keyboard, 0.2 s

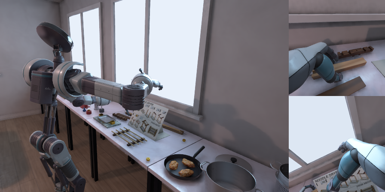R 65 339 1563, -17 56 81, 98 0 21, 119, tips 22 -21 148, 30 137 149, 6 137 151. L -132 745 2003, 35 86 -38, -73 -1 -68, 54, tips 22 -21 153, 30 -95 155, 6 -95 154. Base. Camera 1577, 1 26 97, 100 -3 0

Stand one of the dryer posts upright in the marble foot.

R> x1 L> d1 f2 s2
